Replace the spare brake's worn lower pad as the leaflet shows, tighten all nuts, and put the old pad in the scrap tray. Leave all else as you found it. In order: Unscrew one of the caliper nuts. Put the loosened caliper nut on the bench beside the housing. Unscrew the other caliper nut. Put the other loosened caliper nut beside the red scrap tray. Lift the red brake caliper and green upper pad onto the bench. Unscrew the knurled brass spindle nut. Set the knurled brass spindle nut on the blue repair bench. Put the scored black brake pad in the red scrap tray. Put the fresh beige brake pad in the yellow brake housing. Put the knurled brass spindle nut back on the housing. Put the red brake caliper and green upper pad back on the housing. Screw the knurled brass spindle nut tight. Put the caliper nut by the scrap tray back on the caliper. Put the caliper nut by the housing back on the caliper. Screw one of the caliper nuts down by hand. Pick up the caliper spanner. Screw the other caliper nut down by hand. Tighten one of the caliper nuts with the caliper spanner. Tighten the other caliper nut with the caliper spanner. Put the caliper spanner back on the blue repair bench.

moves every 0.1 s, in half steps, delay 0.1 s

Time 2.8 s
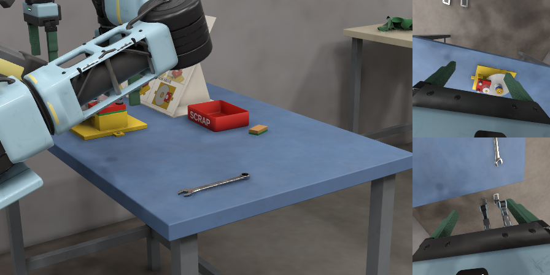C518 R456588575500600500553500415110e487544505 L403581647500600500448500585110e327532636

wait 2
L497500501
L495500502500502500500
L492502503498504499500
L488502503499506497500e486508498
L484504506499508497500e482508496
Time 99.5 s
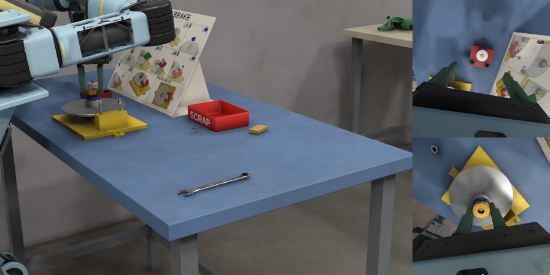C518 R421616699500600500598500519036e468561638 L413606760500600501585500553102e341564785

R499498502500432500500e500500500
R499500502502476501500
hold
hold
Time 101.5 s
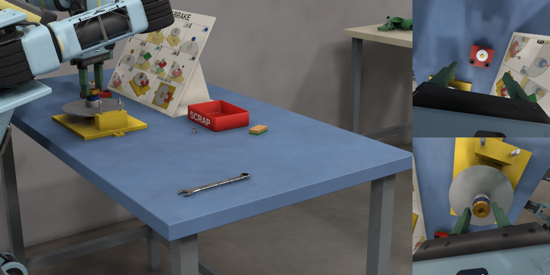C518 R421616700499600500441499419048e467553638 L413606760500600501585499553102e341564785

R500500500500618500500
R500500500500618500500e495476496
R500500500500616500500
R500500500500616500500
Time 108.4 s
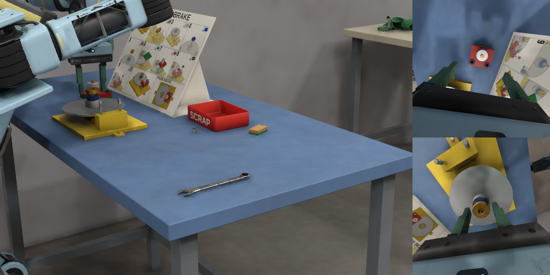C518 R421615699499600501401499485048e466548637 L413606760500600501585500553102e341564785

hold
hold
hold
R500500500500500500460
R500500500500500500460
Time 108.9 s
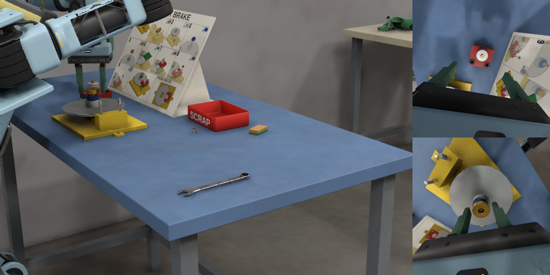C518 R421615699499600501400499503048e466548637 L413606760500600501585500553102e341564785

R500500500500500500460
hold
hold
R500500500500500500460
R500500500500500500490
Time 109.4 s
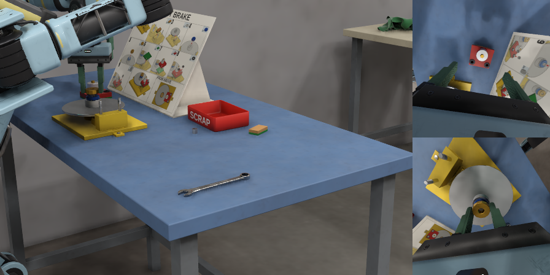C518 R421615699499600501400499503037e466548637 L413606760500600501585500553102e341564785

R500500500500500500490
R500500500500474500490
R500500500500428500500e503506499
R500500500500396500500
R500500500500386500500
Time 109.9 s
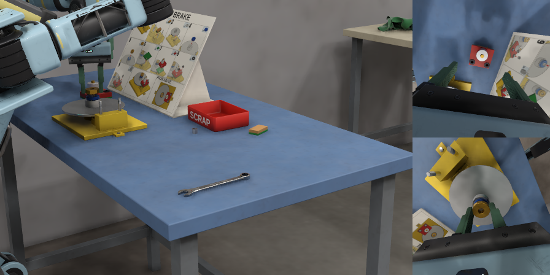C518 R421615699499600501402499478036e466549637 L413606760500600501585500553102e341565785

R500498500500386500500
R500498500500386500500
R500498500501386498500e504516500
R500498500501384498500
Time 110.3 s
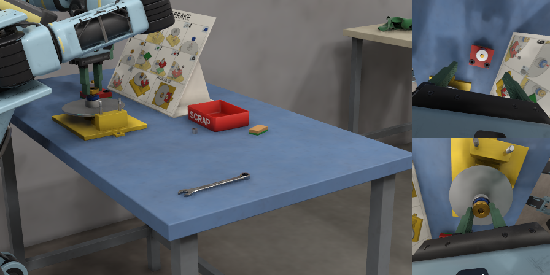C518 R421615699499600500452500412036e467554638 L413606760500600501585500553102e341565785

R500498500500386500500e504510502
R499498502500386500500
R499498502500386500500
R499498502500386500500
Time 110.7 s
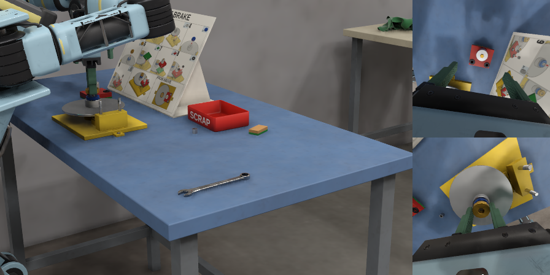C518 R421615699500600500535500406036e468557638 L413606760500600501585499553102e341564785

R499496502501386498500e503506497
R499496502503384499500
R499494502500384500500
R499494502500386500500
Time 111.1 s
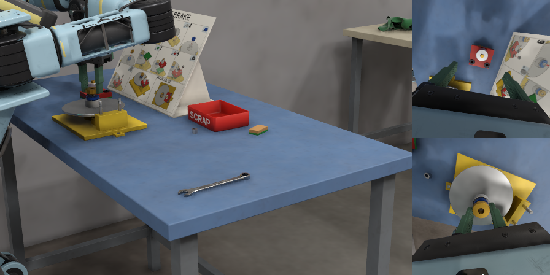C518 R421615699500600500594500466036e468560638 L413606760500600501585500553102e342564785

R499494502501410498500
R500498500501458498500
R500500500500488500500
hold
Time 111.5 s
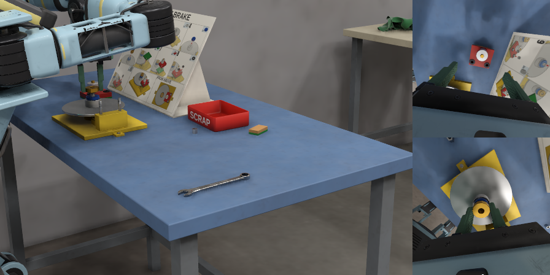C518 R421614700501600501596499527036e468562639 L413606760500600501585500553102e341564785

hold
R500480500 L500500500500500500460
R502464495500508500500 L501500498
R516458474500542500500e510466472 L502500486
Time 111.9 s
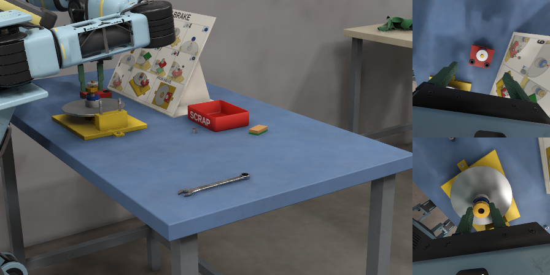C518 R421613699500600501596499527036e468561638 L413606760500600501585500553101e341564785

R532464451499578502500e523466447 L504500467
R544478434499598502500 L509498440
R550492426499606502500 L511500420
R552500422500606500500e528484407 L512500409
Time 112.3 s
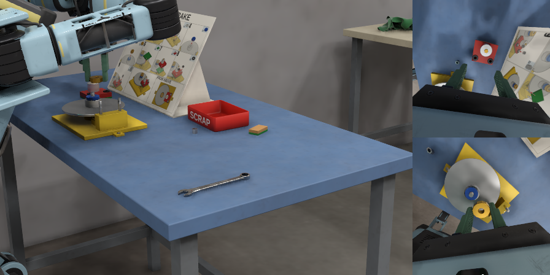C518 R427606691500600501598500478036e473555628 L414606753500600501585499553062e345564784

R551500424499606502500e522486405 L511500404
R549500423499606502500e516490404 L510498402
R552502422499608502500e509494404 L510498402497500501500
R551508424500606500500e505500404 L512500403
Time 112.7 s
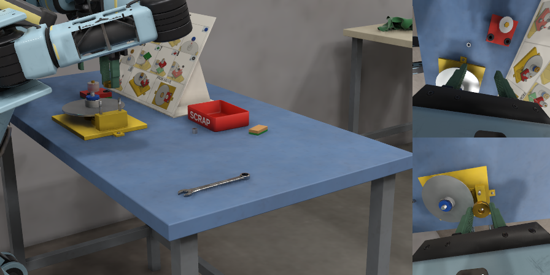C518 R438606674500600501552501414036e478552607 L417606733500600502585499553062e358562780

R550516426500606500500e500506406 L512500403
R546534431499606502500e497516413 L509502404
R540548439499604502500e494520425 L510504413
R530564452499604502500e495530441 L509514430
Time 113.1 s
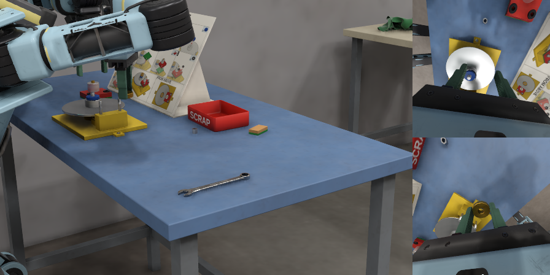C518 R449610658500600501475501403036e479554586 L419606712499600501585500553062e374560772

R522570466498600499500 L505526448
R512566481498586499500 L503542473
R506560492500570500500 L501558492
R502552496500540500500e502522501 L500558500
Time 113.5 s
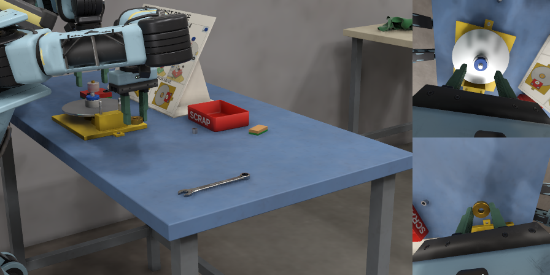C518 R455624650500600500417500444036e478561577 L421612700499600501585500553062e384562766

R500546500e504516502 L497552501
R500534500e502514505 L498538499
R500522500e501510503 L500524500
R500510500 L500512500
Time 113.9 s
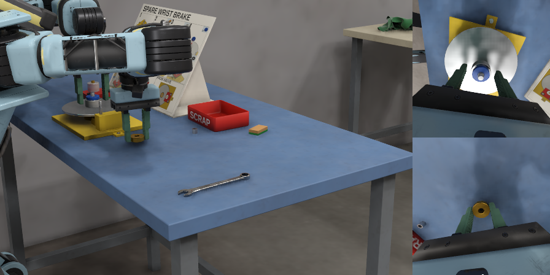C518 R455635650500600500408500460036e479566578 L421623700499600501585500553062e384569766

hold
hold
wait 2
R500502500500500500525 L502500501500500500460
L502500501500500500460
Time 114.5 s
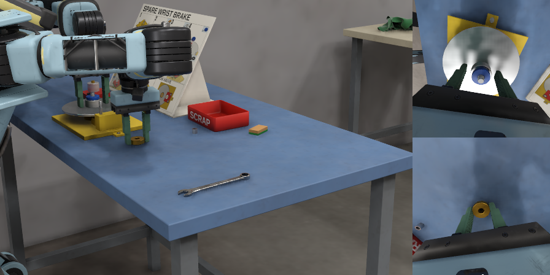C518 R455636650500600500408500460036e479566578 L421624700499600501585500553062e384569767

L500500500500500500460
L500500500500500500460
L500498500500500500490
L500498500500500500490
R500496500 L500490500500500500490
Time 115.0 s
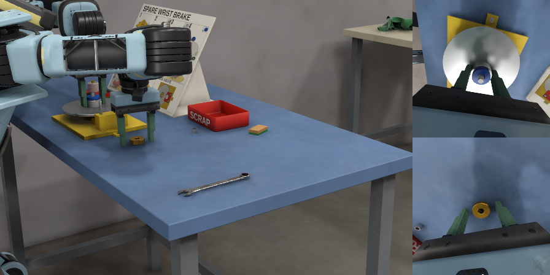C518 R455636650500600500408500460061e479566578 L421624700499600501585500553044e384569767

R500490500 L500474500
R498480499 L500444500e498462499
R498468499 L502416501
R497450501 L493406521501500498500
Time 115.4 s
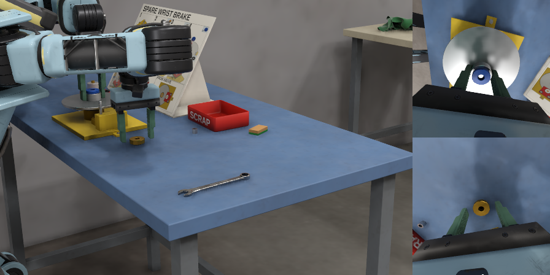C518 R455633650500600500408500460061e479565578 L421618700499600500585501553044e384566767

R497426507500496500500 L480426555
R490412518500494500500 L468458584
R479410532500492500500e499446532 L460482601e405504561
R467424546500492500500e499446556 L460492602e397508555
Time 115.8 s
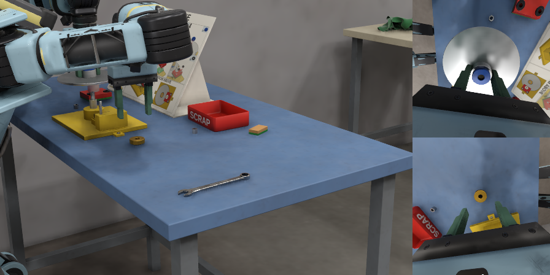C518 R453617652500600501410500457061e478559578 L416606713500600501585500553044e374560773

R456444561500494500500e501456577 L461494599e399508545
R449468572500494500500e499470596 L466494588e411508533
R445486581500492500500e495478605 L472492573501498498500e423506521
R445498581500492500500 L480492555e443506515
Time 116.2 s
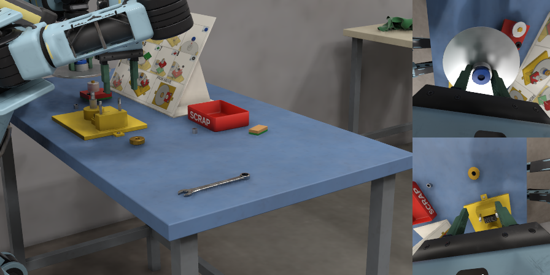C518 R443606666500600501412500452061e478549594 L407606733500600500585500553044e352563782

R447502577500494500500 L487492536e464504508
R453508567500494500500 L492492518e479494504
R461520553502494501500
R476540531
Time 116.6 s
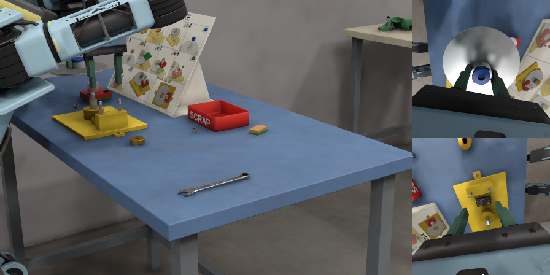C518 R432607682500600500415500448061e475546616 L404606740500600500584500554044e343564784

R491560511 L501492498
R497570501
R498570499
R500558500
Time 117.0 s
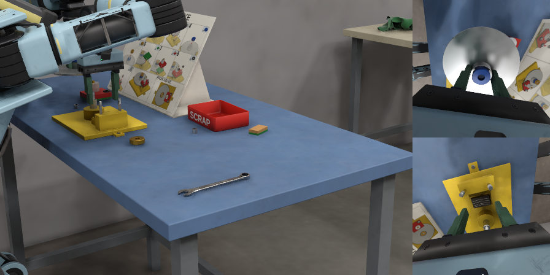C518 R430620685500600501415500447061e474553622 L405606740500600500584500554044e343563784

R501540498
R501522498
R499508497
hold
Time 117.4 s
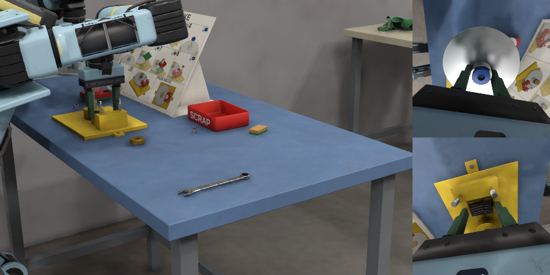C518 R430628685500600501415500447061e475558624 L405606740500600500584500554044e343563784

hold
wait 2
R500500500500500500460
R500500500500500500460
R498500499500500500460
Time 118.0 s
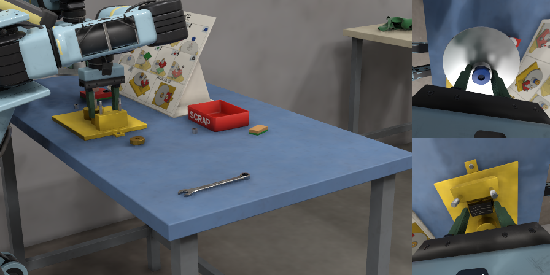C518 R430628685500600501415500447050e475558623 L405606740500600500584500554044e343563784

R498500499500500500490
R500494500500500500490
R500482500500500500490e498484499
R500466500e498476495
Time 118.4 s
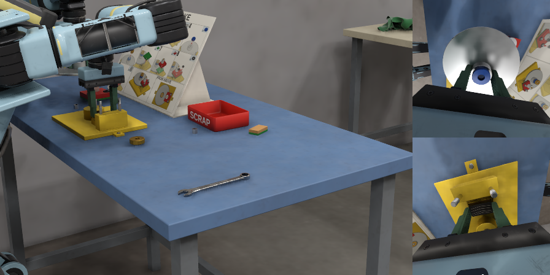C518 R430627685500600501415500447047e475558624 L405606740500600500584500554044e343563784

R500450500e497470492
R500436500e496464489
R501428498
R520434500498486499500
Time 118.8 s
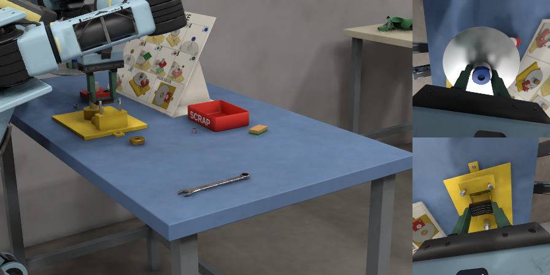C518 R430616685499600501415500447047e474552622 L404606740500600500584500554044e343563784

R553446504500464500500
R579470504500448500500
R596488505500442500500
R600498507500442500500
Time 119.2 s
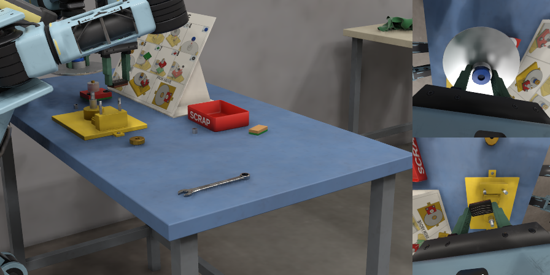C518 R443606686499600501433500425047e475550617 L405606740500600500584500554044e343563784

R602500507501442498500e509518480
R600500507499442497500e506514487
R600500507499440497500e504512491
R600500507500440500500e503514497
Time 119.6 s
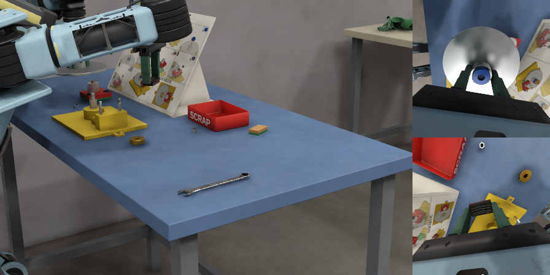C518 R465606688499600500471500404047e477554612 L404606740500600500584500554044e343563784

R602498507500440500500e502512505
R600502507501442498500e500512511
R600504507501442498500
R596512505501442498500
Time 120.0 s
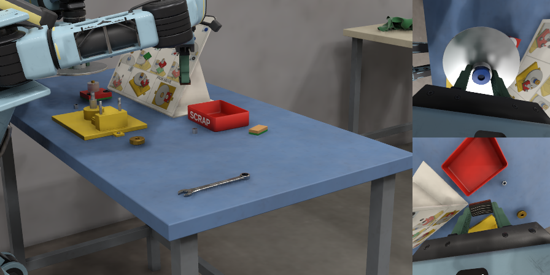C518 R487606690499600500515500401047e478557613 L405606740500600500584500554044e343563784

R586526507501444498500
R567542506501448498500
R541550505499458497500
R519548502499468497500
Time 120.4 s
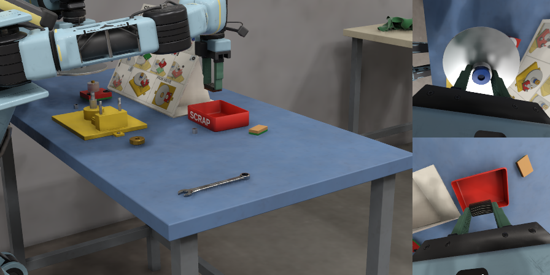C518 R504613691499600500552501414047e477562618 L405606740500600500584500554044e343563784

R506536501501476498500
R502522501502486501500
R500508500
hold
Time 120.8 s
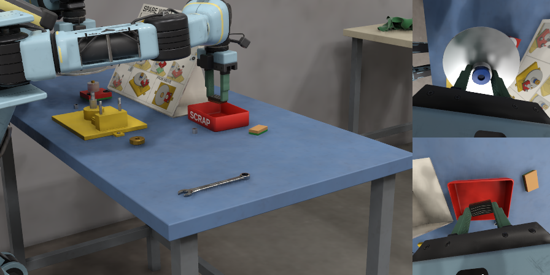C518 R505620692499600500564500423047e477566620 L405606740500600500584500554044e343563784

hold
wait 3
R496518498
R495538498
R495552496
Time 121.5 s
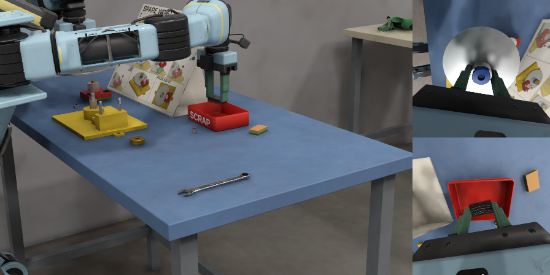C518 R505621692499600500564501423047e477567619 L404606740500600500584500554044e343563784

R495554496
R495546496
R497530497501500498500
R497514497
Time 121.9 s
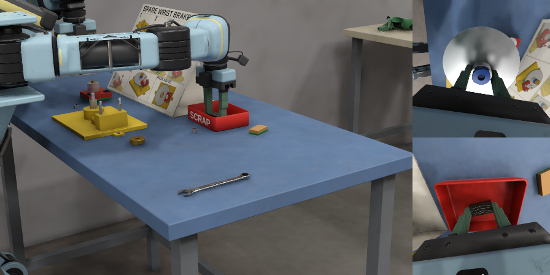C518 R504632691499600500564500423047e478572619 L405606740500600500584500554044e343563784

hold
hold
R498506499499500502522
hold
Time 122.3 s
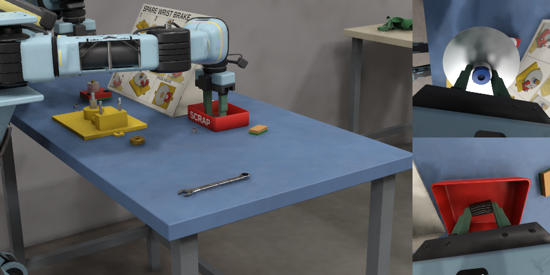C518 R504633691500600501564500423047e478573618 L404606740500600500584500554044e343563784

hold
hold
R500496500
R500482500
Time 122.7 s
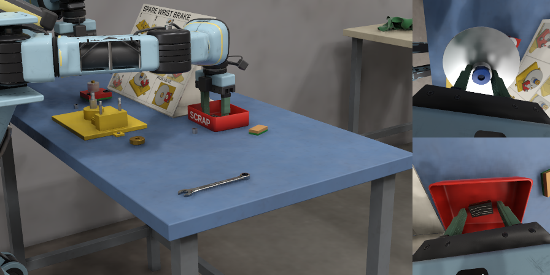C518 R504634691499600500564501423069e478573618 L405606740500600500584500554044e343563784

R500464500
R499440497
R499428497498508499500
R507440494498544499500
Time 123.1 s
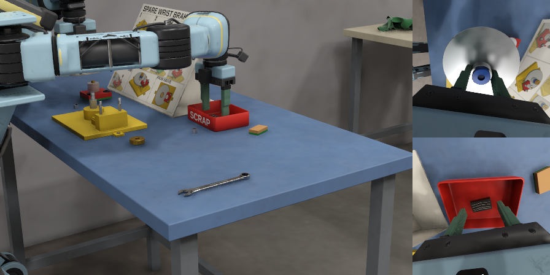C518 R504625691500600500563501422069e478568618 L405606740500600500584500554044e343563784

R513462490500584500500e499472497
R521480483501604498500
R527486477501608498500
R528494475500608500500
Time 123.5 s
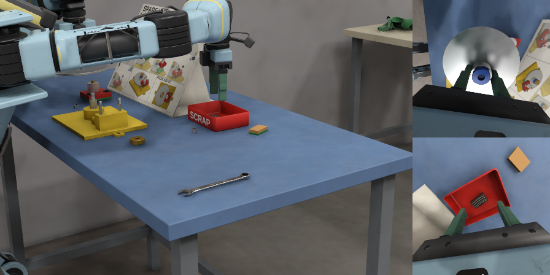C518 R507617689500600500516500401069e478564617 L405606740500600500584500554044e343563784

R530494476500610500500
R528498475500608500500
R528498475501608498500
R528500475501610498500
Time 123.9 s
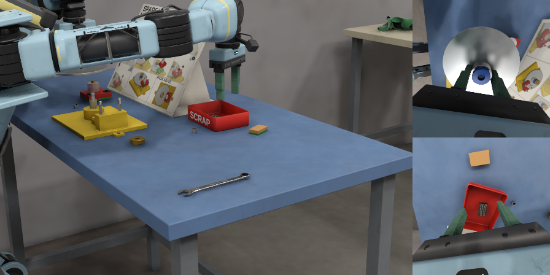C518 R513616684500600500440500420069e478563615 L405606740500600500584500554044e343563784

R530500476501610498500
R530500476500608500500
R528500475500608500500
R528500475500606500500e500492496
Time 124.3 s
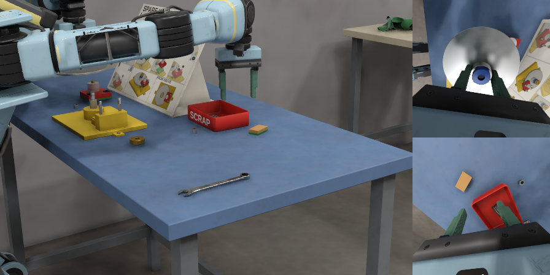C518 R520616679500600500400500491069e479564613 L405606740500600500584500554044e343563784

R528500475501608498500
R529500478499610497500
R527506477498608499500
R525512478500608500500
